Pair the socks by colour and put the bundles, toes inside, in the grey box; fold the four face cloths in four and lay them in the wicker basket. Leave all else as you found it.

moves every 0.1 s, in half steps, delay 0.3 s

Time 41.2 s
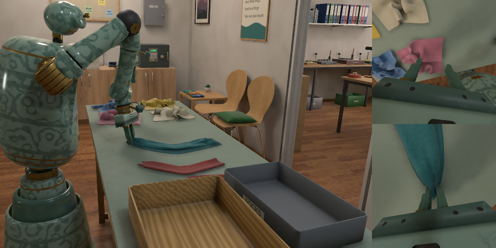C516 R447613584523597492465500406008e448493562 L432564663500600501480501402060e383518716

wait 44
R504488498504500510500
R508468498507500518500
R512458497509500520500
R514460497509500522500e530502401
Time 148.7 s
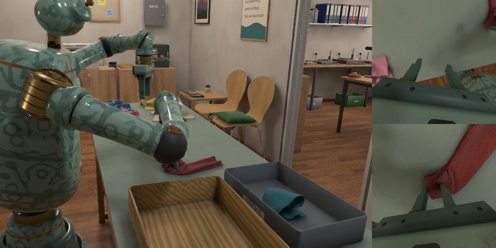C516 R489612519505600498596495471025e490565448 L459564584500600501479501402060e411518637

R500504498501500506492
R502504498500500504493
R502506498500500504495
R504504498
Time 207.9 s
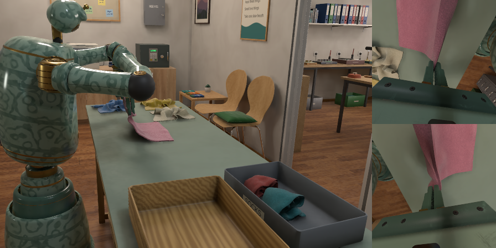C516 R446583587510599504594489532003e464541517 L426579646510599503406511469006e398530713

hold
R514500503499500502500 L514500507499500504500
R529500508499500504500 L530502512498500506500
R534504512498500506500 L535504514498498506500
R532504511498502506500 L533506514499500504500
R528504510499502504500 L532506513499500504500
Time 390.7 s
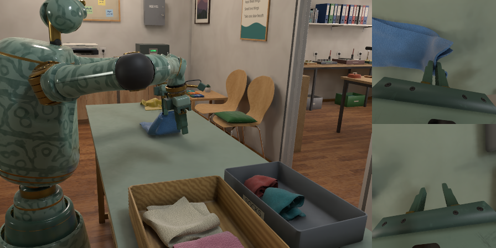C516 R499581527516598506535500406041e469522454 L477588614507597477529476407008e414543668

L486498536486500496500
L488502535488498495500
L485506534486498496500
L486508536487500498500
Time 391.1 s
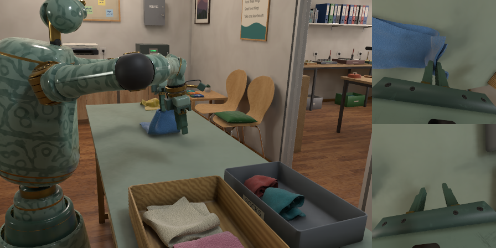C516 R499581527516599506535500406041e469522454 L475587622511594466528465411008e405546674

L486512536489500496500
L486514536488498495500
L487512533486498496500
L487514533487500498500
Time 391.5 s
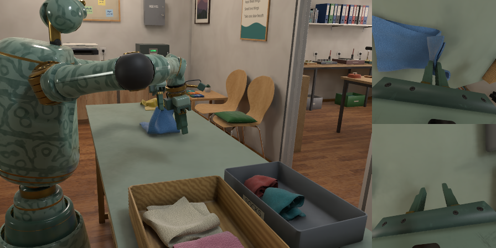C516 R499581527516599506535500406041e469522454 L472589630514590458527456415008e397549679

L488516532489500496500
L488518532492500497500
L488520532492498497500
L488522529492500497500
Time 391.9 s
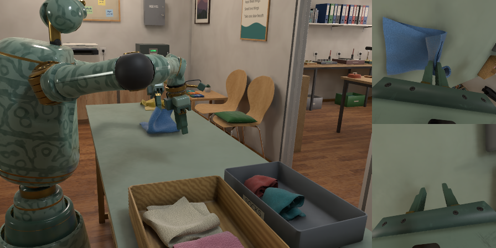C516 R499581527516599506535500406041e469522454 L469592637516585449526447420008e389552681

L488524529492500497500
L488524529490500498500
L488524529490500498500
L490526528492500497500
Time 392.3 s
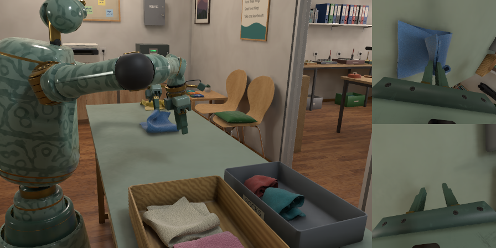C516 R499581527516599506535500406041e469522454 L467597644519581444525441423008e384554682

L490528525495500497500
L491526524496500498500
L493514514
L495504504499500498500
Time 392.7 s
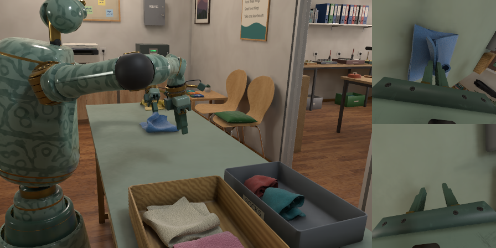C516 R499581527516599506535500406041e469522454 L465603650520577439524436427008e381557682

hold
L500498500
hold
L502498499500500500505
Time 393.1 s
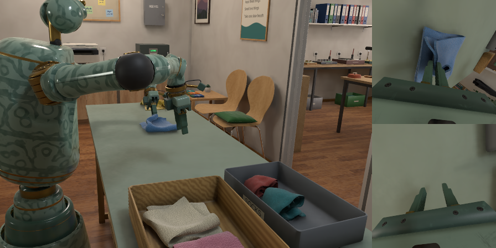C516 R499581527516599506535500406041e469522454 L464605652521575438523434428008e380558682

L500498497
L499496496500500500507
L499496496
L502496496500500500510
L502496496
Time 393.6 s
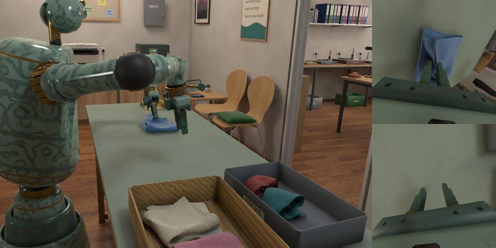C516 R499581527516599506535500406041e469522454 L464605652521575438523434428020e380558682

L500496497
hold
L499498498
hold
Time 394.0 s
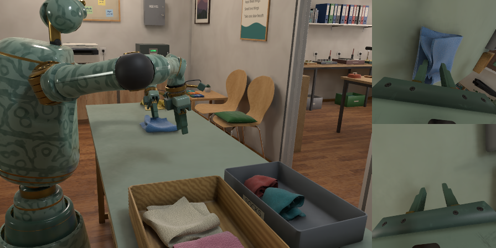C516 R499581527516599506535500406041e469522454 L464604651521575438523434428030e381558682

hold
L491500502
L484502506
L481502512
L482500513
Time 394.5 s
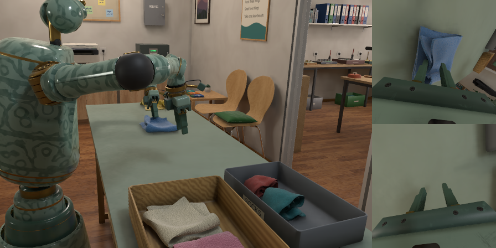C516 R499581527516599506535500406041e469522454 L464604651521576438523434428030e380558682

L481496514
L478492517
L479488521
L479484524
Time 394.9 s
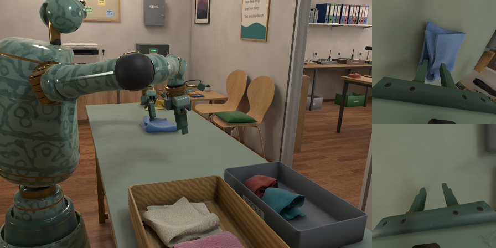C516 R499581527516599506535500406041e469522454 L460604654521575438523434428030e376557683

L478480527504500502500
L478478530508500503503
L477474534510500505500
L478468538512500505500
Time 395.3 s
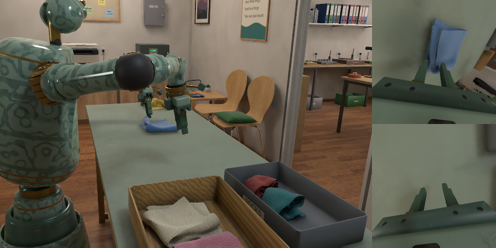C516 R499581527516599506535500406041e469522454 L455601659521576439524435427030e372554684

L476462542515500505500
L477460544515500505500
L486474526
hold
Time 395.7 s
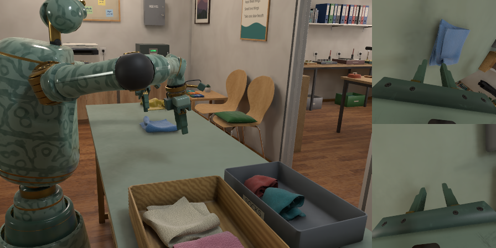C516 R499581527516599506535500406041e469522454 L450594668518582446526443422033e368549686

hold
hold
L506496492507514499500
L514494485513526499497
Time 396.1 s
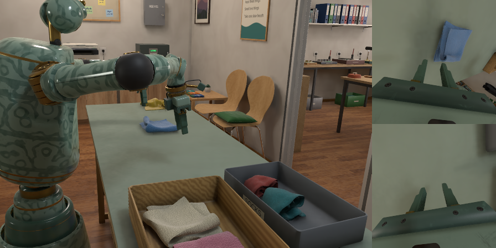C516 R499581527516599506535500406041e469522454 L449591671517585449527447420033e368548686

L517496483513530499500
L515496484513530499500
L514496485513532499500
L512496484513532499496
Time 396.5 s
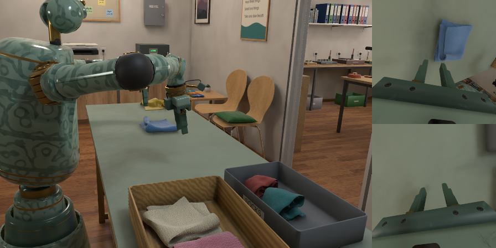C516 R499581527516599506535500406041e469522454 L451591669510588453513452413030e374548685

L512498484513530499500
L514498485513530499500
L514498485513530499500
L512498484513530499497
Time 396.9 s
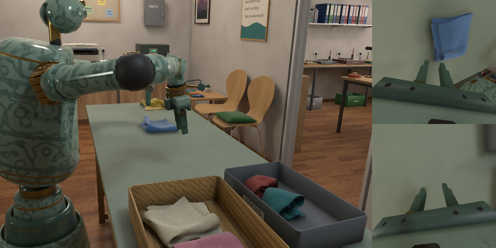C516 R499581527516599506535500406041e469521454 L454590665500592461491461408026e382549684

L512498484513530499500
L512498484513530499500
L511500485511530498500
L512500487510530496497
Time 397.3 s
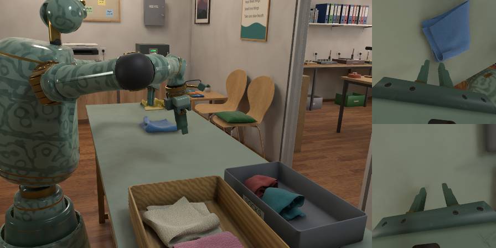C516 R499581527516599506535500406041e469521454 L457590662492595471470470409023e389548682

L512500487509532495500
L509502486506532495500
L509506486506530495500
L509508486506530492497
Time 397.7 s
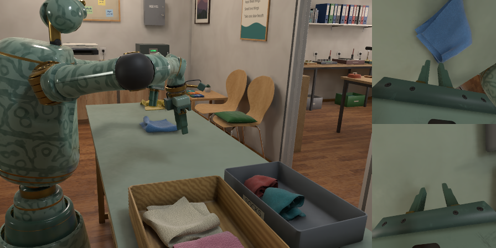C516 R499581527516599506535500406041e469522454 L460590659489598481448478417020e395548679

L509508486506532492500
L509510486506532495500
L511512488506532495500
L511512488505532493497
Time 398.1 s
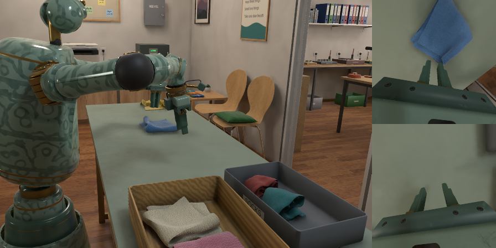C516 R499581527516599506535500406041e469522454 L462592656491599488429485432017e398551678

L508514488505530493500
L507516486506532492500
L509516486506532492500
L509516489506528495500
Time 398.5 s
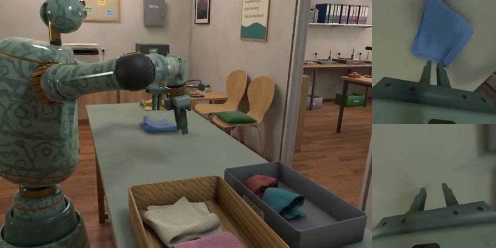C516 R499581527516599506535500406041e469522454 L465595653493600494414491450014e400554676

L505510493503518497500
hold
hold
L492518494
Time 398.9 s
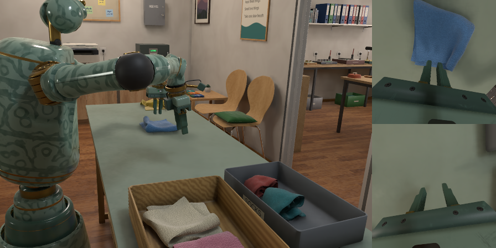C516 R499581527516599506535500406041e469522454 L467598651496600499405496469014e401558674

L488538489
L489540491
L492532494e492528494
L496524495
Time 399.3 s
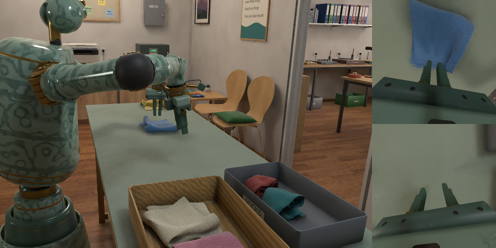C516 R499581527516599506535500406041e469522454 L465602650496600499405496469014e400561674

L499520498
L498516501502500499500
L498512501502500499497
L500506500
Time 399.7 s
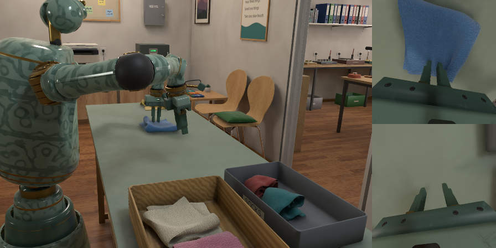C516 R499581527516599506535500406041e469522454 L464609649496600499405496469014e399565673

hold
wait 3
L496504498498500501509
L493504498498500501516
L490504498500500500500
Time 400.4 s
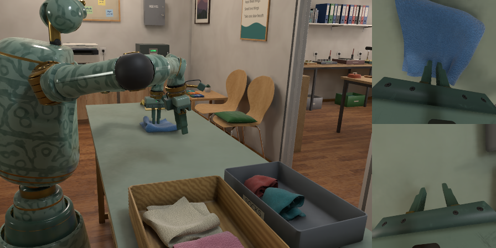C516 R499581527516599506535500406041e469522454 L464610649497600499405497469012e398566673

L490504498500500500508
L487504498
L489504496500500500507
L489504496
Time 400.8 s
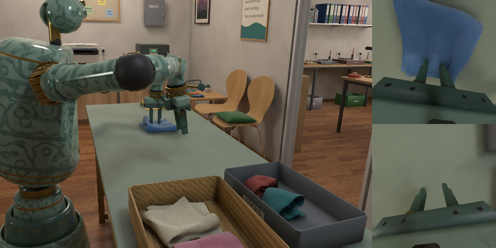C516 R499581527516599506535500406041e469522454 L463610649497600499405497469035e397566673

L489504496500500503508
L489504496
L489504496498500501507
L486504496
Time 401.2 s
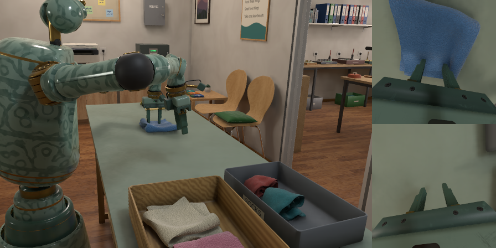C516 R499581527516599506535500406041e469522454 L461610648497600499405497469050e396566674

L489504496500500503507
L489502496
L489502496500500500508
L489504496
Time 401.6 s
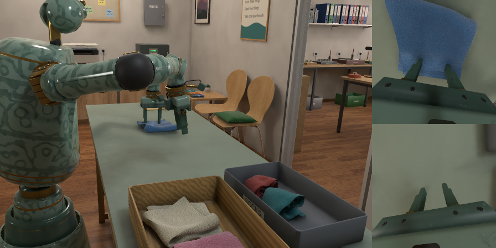C516 R499581527516599506535500406041e469522454 L460610648497600499405497469063e394566675

L490504498
L493502498500500503497
hold
L496504498498500501509
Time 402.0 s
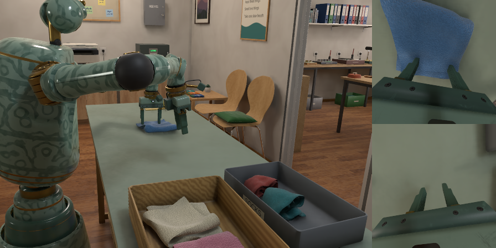C516 R499581527516599506535500406041e469522454 L458610647498600499405498468072e393566675

hold
hold
hold
hold
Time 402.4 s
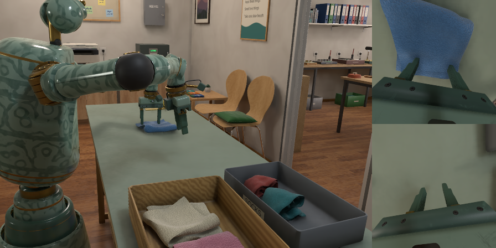C516 R499581527516599506535500406041e469522454 L458610647498600499405498468071e393566675

L497488500
L496474498
L497466500
L500464500
L500464500
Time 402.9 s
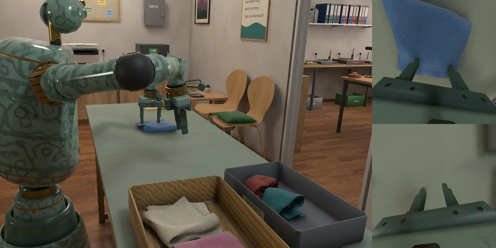C516 R499581527516599506535500406041e469522454 L458607647497600499405497468071e393564676

L499466498
L497480500
hold
L500498500
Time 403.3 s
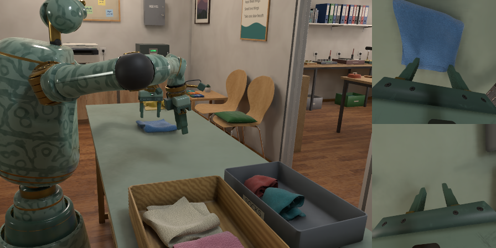C516 R499581527516599506535500406041e469522454 L458599647497600499405497469071e394559677

hold
R497498505 L498498501500498500497
R488500535503500500500 L493490514500486500500
R477500568504502502503 L490480530500474500500
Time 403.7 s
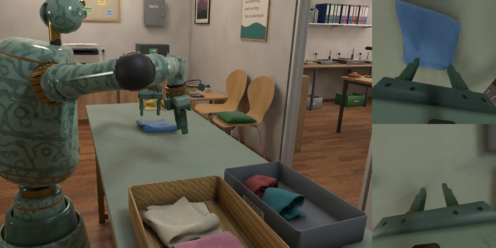C516 R499581527516599506535500406041e469522454 L458599647497600499405497468071e395558677

R471502582504502502500 L488476537502470499500
R471502582504500502500 L488476537502468499495
R474502579504500502500 L488476535502468499500
R475504578504502502500 L489478536502468499497
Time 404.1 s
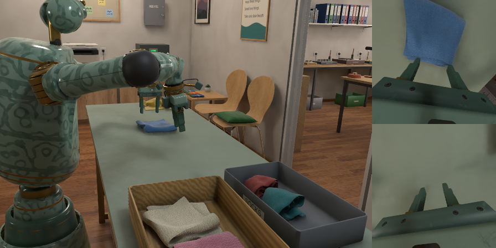C516 R495582540516598508534502406044e473520464 L456595652497600499411497454068e391555680

R474506576504502502500 L489480536500468500500
R474506576506500500500 L489480536500468500497
R475506575507500502500 L489482536502470499500
R477506571 L489486539502470499497
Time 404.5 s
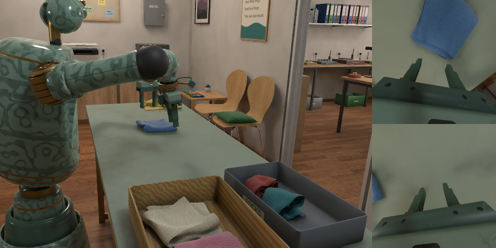C516 R489583557515598510533505406044e477518479 L454591660498600499426498433060e387550682

R477506571504502502500 L489488539502468499500
R477506571507502502500 L489490539502468499497
R479508567 L489492539502468499500
R480508565506500500500 L489494539502468499497e487500503
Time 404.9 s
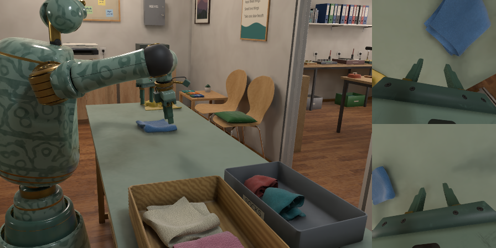C516 R484585573513598513532508406044e479518494 L451587669499600500444499417054e382547684

R480508565506500500500 L490496538502470496500
R480510562504500502500 L489498539503470495500
R480510562504500502500 L490498540503470495500
R482512561506500500500 L492500539503470495495
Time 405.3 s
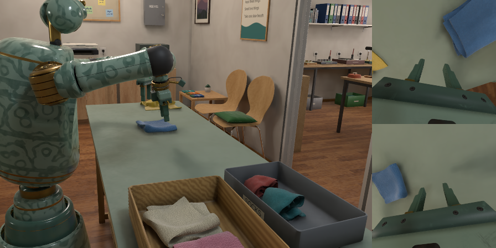C516 R480587588513598517532512406044e478520508 L449586678501600500465501406048e378546685

R483514560506500500500 L493500541502470493500
R482514558506500500500 L493498541503470492500
R482516558506500500500 L492498542505468493500
R484516557504502502503 L492498542503468495495
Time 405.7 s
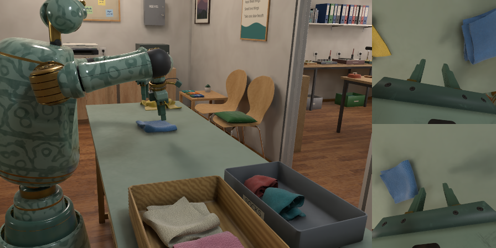C516 R476590602512597519532515406044e475524520 L448586687505600503488503401043e374546686

R487518554504502502500 L494498542503470495500
R488520553506500500500 L496498544503470492500
R488522553 L494498542503470492500
R488518547504500499500 L495498539503472495500
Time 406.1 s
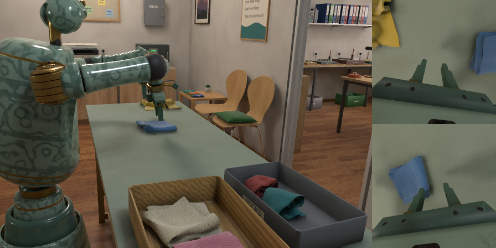C516 R472594615511597522531518406047e471528531 L446586696508599507513506401038e371545686

R493510528 L496498525503482497500
R499504508503500500500 L498498507502494499497
hold
R500498497
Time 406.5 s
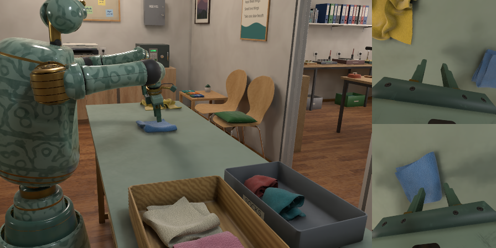C516 R470597625511596524531520407047e467533540 L446586704511599510532507405038e369545686

hold
hold
hold
R502524506
R506546510
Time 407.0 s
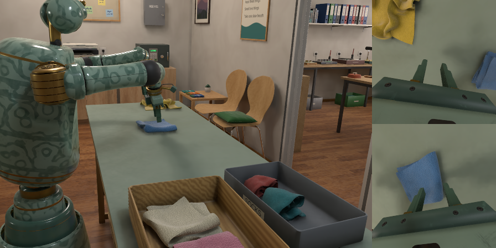C516 R470598625510596525531521407047e467533539 L446586704511599511532507406035e369545686

R505546509
R503536503
R500530500
R499526498
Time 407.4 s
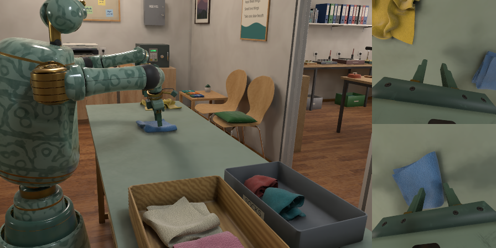C516 R471605626510596525531520407047e465539541 L446586704511599511532507406035e369545686

R499518498
R500512500
hold
R499502498
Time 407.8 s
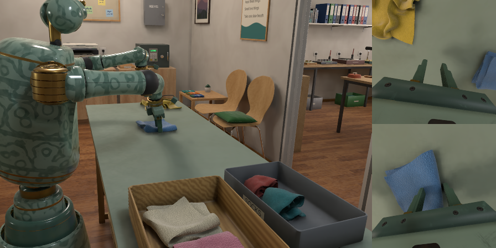C516 R471611626510596525531521407047e465542542 L446586704511599511532507405035e369545686

hold
hold
R498500501503500500495
R497500505507498502489
R498500507508498503500
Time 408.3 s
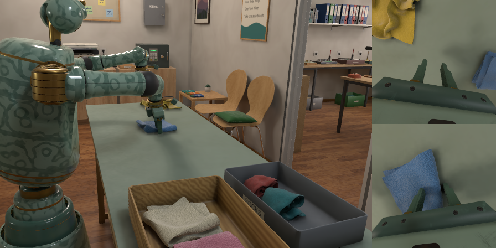C516 R471612626510596525531521407047e465543542 L446586704511599511532507405035e369545686

R498500507507498502492
R497500505507498502500e505498493
R497500505508500503494
R498500507510500502500
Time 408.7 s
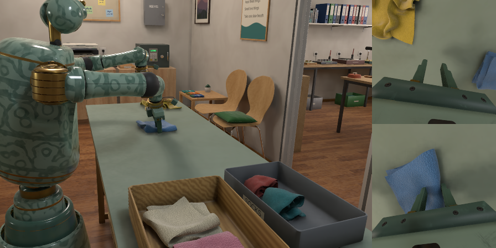C516 R471612628508595530532526409028e466544540 L446586704511599511532507405035e369545686

R498500507508498501493
R497500505506498500500
R495500507504500502493
R495500507
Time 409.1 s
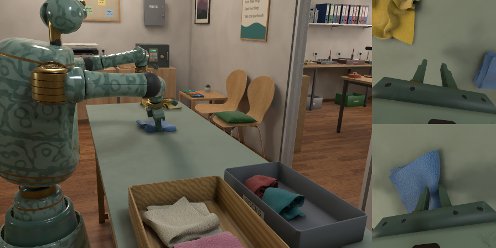C516 R471611629507593536532532411018e467544538 L446586704511599511532507405035e369545686

R497502505501500502493
R497502505
R497502505501498502494
R497502505501498502494
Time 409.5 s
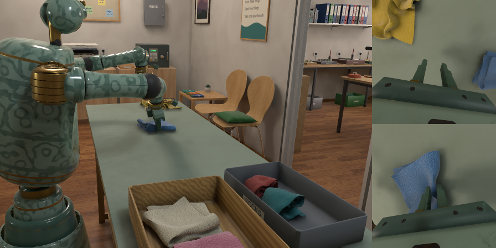C516 R470611630506592538532534412012e467544538 L446586704511599511532507405035e369545686

R497504503500500500495
R497504503500500500495
R497506503500500500495
L500500500
